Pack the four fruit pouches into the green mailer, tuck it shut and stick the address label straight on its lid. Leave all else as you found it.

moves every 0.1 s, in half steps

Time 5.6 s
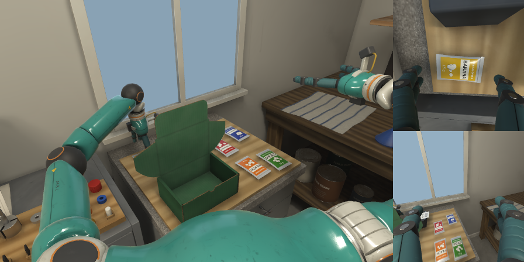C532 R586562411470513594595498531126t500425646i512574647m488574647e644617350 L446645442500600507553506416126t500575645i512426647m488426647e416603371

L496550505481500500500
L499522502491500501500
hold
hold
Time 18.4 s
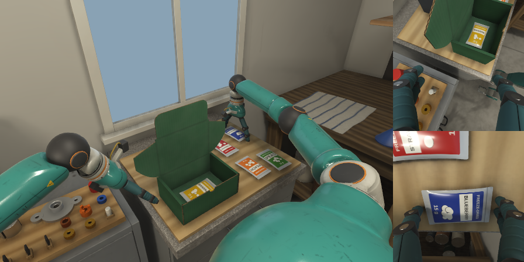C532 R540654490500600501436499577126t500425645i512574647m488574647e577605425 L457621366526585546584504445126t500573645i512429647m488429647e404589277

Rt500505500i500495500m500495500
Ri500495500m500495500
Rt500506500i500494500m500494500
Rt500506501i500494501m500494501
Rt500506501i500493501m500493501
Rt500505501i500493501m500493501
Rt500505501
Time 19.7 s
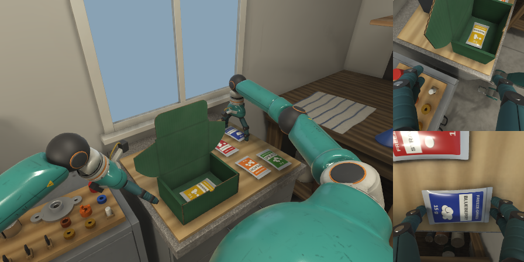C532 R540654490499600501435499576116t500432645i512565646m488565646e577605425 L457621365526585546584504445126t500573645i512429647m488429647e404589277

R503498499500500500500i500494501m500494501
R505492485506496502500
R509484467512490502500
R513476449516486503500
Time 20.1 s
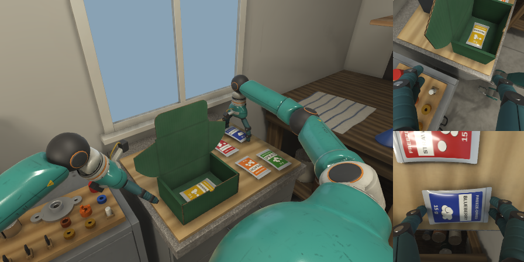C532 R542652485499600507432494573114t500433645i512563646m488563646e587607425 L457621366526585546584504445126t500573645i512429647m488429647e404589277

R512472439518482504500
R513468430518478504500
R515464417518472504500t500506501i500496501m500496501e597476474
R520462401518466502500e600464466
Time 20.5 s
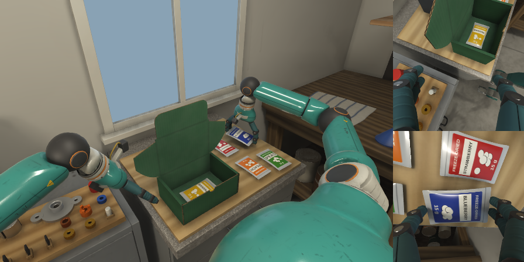C532 R545645469494598521420483558112t500434646i512563646m488563647e608605420 L457621366526585546584504445126t500573645i512429647m488429647e404589277

R522460389516464501500e594458460 Le499494497
R521460380515464501500e585450455
R516458377513462500500e568440453
R508464374509460497500
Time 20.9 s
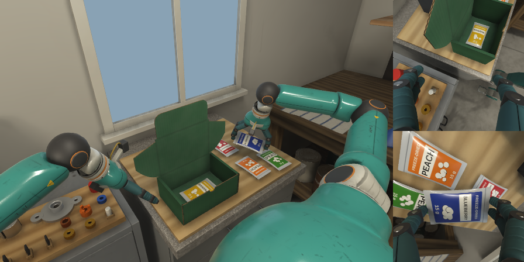C532 R549637444488595530408478532111t500435646i512562647m488562647e626594411 L457620366526585546584504445126t500573645i512429647m488429647e404588277

R487460380506458496500
R467462384504456495500i500495501m500495501
R439462397502456494500
R418464411501458492500
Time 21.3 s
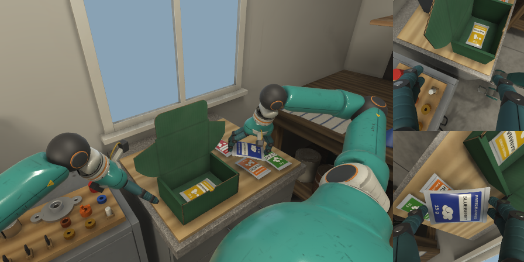C532 R540629420483594529402482501109t500435646i512561647m488561647e625592411 L457621365526585546584504445126t500573645i512429647m488429647e404588277

R400468422499460491500e359524569
R391474430501462490500e354484550
R387488433502464488500e357456530
R388504437500464487500e361466517
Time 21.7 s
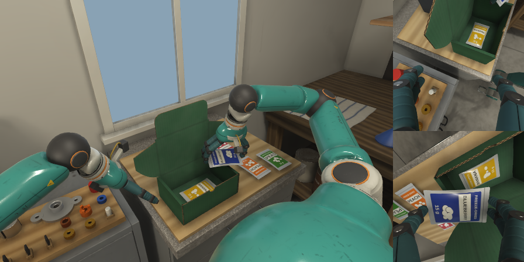C532 R517625405484595525404491474108t500435646i512561647m488561647e594590423 L457621366526585546584504445126t500573645i512429647m488429647e404588277

R398534447500462487500e375502509
R411566456500460487500e394532502
R437584473499464491500e433544499
R466590487496470492500
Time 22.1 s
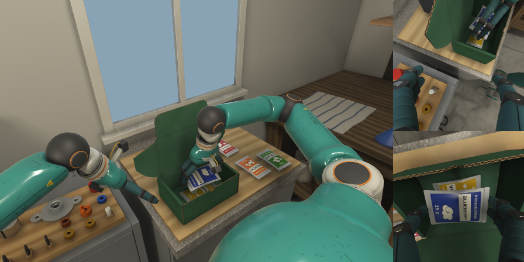C532 R500639397486597520414499449108t500435646i512560647m488560647e571594424 L457621366526585546584504445126t500573645i512429647m488429647e404588277

R486574497497478495500
R495554503499486497500i500498500m500498500
R499528502500492500500t500501500i500499500m500499500
Rt500499500i500501500m500501500 L500500500
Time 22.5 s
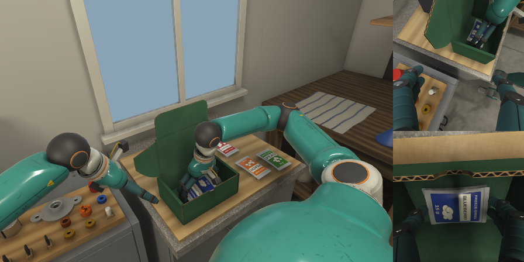C532 R499649397487597518419500441108t500435646i512560647m488560647e570602424 L457621366526585546584504445126t500573645i512429647m488429647e404588277

Rt500498500i500502500m500502500
Rt500496500i500504500m500504500
Rt500495500i500506500m500506500
Rt500494500i500508500m500508500
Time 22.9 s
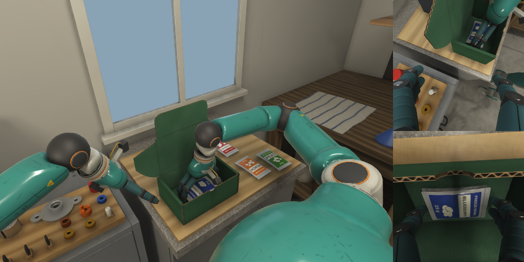C532 R499649397487597518419500441119t500430646i512566647m488566647e571601424 L457621366526585546584504445126t500573645i512429647m488429647e404588277

Ri500507500m500507500
Rt500498500
hold
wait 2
R501480498502506501500t500498500i500502500m500502500
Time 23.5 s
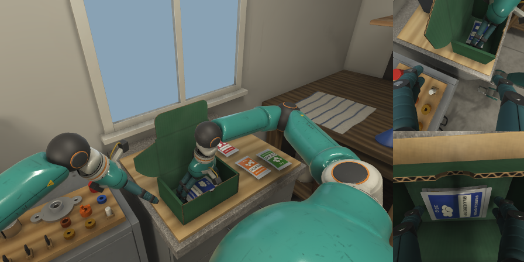C532 R499649397487597518419500441126t500427646i512572647m488572647e571601424 L457621366526585546584504445126t500573645i512429647m488429647e404588277

R503456497504514501500
R509430497504522506500
R525416502504530508500m500501500e520424496
R554416520501538511500e565420496
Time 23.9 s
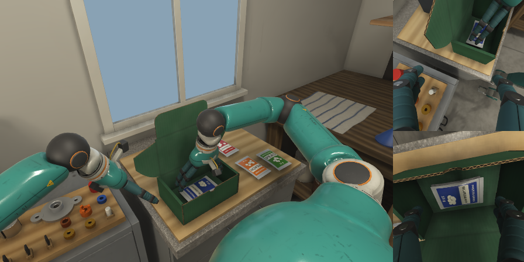C532 R502636397486596523411498454126t500425645i512574647m488574647e571592424 L457621366526585546584504445126t500573645i512429647m488429647e404588277

R582430538497544514500e604450497
R603462551494544517500e636484491
R613494559495542515500e659496477
R614512561496540513500e666496458
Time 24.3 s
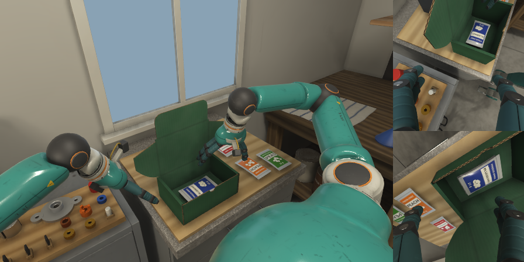C532 R522627407483595525402487484126t500425645i512574647m488574647e600585421 L457621366526585546584504445126t500573645i512429647m488429647e404588277

R609522564496540513500e655496440
R603532570494542511500e634490429
R591532581494546506500e601480432
R567532596492548506500
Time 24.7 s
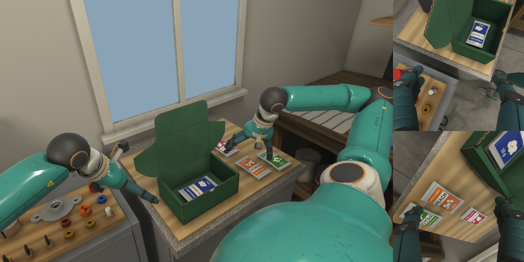C532 R544632422483595527404479516126t500425645i512574647m488574647e628583407 L457621366526585546584504445126t500573645i512429647m488429647e404588277

R539534610488548504500
R507534618482544503500
R476534621478540503500
R446534611475540500500
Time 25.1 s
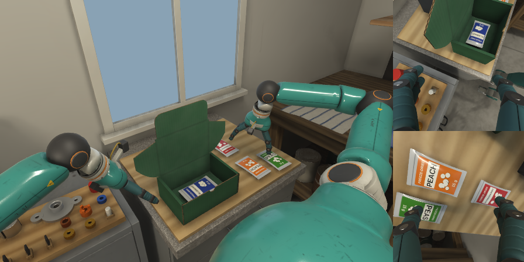C532 R548639447488597519415480549126t500425645i512574647m488574647e625588411 L457621366526585546584504445126t500573645i512429647m488429647e404588277

R427536594476540496500
R415536564480538491500e370538556
R415534539483532488500e375520538
R430528521489524490500
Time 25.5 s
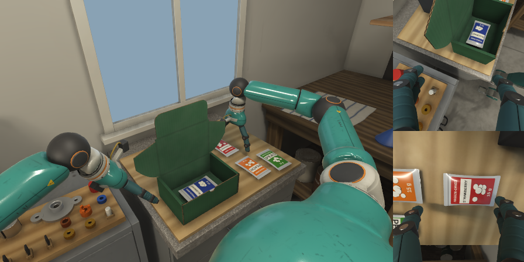C532 R532647462496600504432494573126t500425645i512574647m488574647e599597423 L457621366526585546584504445126t500573645i512429647m488429647e404588277

R451522509492516491500
R476508503
R492502499
hold
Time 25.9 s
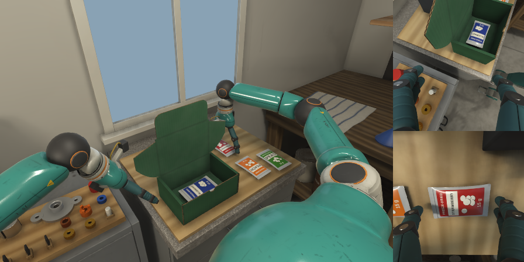C532 R526650463500600500437500578126t500425645i512574647m488574647e589599424 L457621366526585546584504445126t500573645i512429647m488429647e404588277

hold
R497506501
R497514503500498500500
R497520501
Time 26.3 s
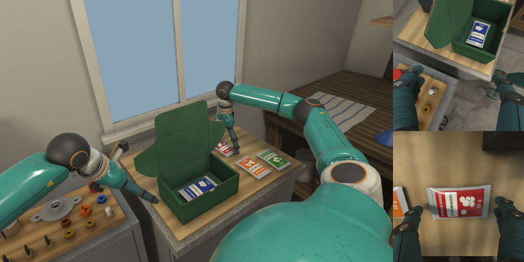C532 R525651463500600500437500577126t500425645i512574647m488574647e589599424 L457621366526585546584504445126t500573645i512429647m488429647e404588277

R497520501
R497516501
R498510499
hold
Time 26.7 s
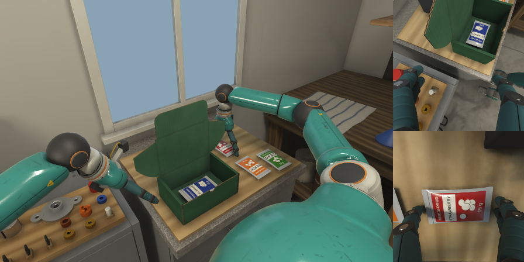C532 R525654463500600501437499577126t500425645i512574647m488574647e589601425 L457621366526585546584504445126t500573645i512429647m488429647e404588277

hold
R500504500m500499500
hold
Rt500505500i500496500m500495500
Ri500495500
Rt500506500m500495500
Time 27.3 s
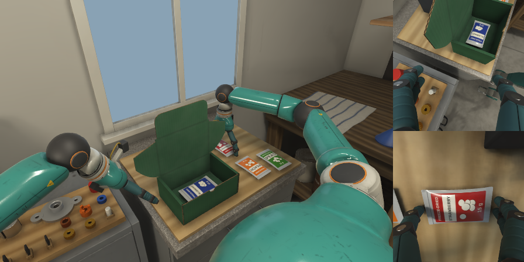C532 R525654463500600501437499577126t500428645i512571646m488571646e589601425 L457621366526585546584504445126t500573645i512429647m488429647e404588277

Rt500505500i500495500m500495500
Rt500505500i500494500m500494500
Rt500505501m500494501
Rt500505501i500493501m500493501
Rt500505501i500493501m500493501
Ri500493501
Rt500501501i500498501m500498501
Rt500504502i500495501m500496501
Rt500505502
Ri500494501m500495501
